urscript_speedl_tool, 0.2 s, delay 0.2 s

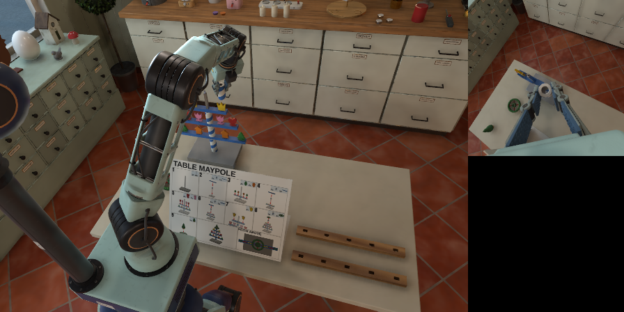R -99 683 992, -21 86 46, 91 -1 42, 25. Base. Camera 1065, -6 72 69, 100 8 0

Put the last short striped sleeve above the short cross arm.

speedl(in_tool([0.106, -0.069, 0.012, 0.06, 0.02, -0.10]), a=5)
rq_move(255)
set_base([0.000, 0.000, 0.00])
